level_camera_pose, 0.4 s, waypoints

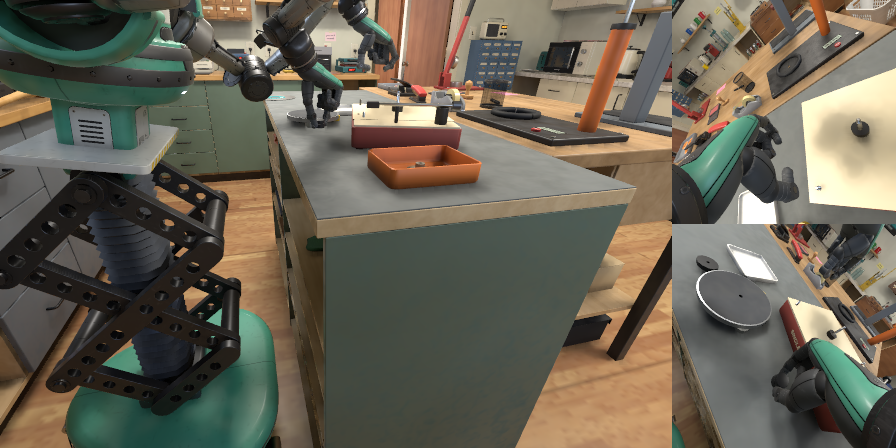R -37 156 820, 0 100 1, 69 -1 73, 8, tips 15 31 124, 15 64 125, 7 44 63, -10 42 56, -22 42 51. L 112 61 1007, -1 100 0, -94 -1 -35, 24, tips 16 -20 106, 17 -74 108, 6 -44 74, -10 -40 66, -21 -39 60. Base. Camera 1057, 1 47 88, 100 -1 0
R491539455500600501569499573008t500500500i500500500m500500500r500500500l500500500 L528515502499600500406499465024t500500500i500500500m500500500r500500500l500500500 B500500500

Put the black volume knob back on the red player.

R503530453494600501568504573000t502516495i502486496 Lm500500499r500500499
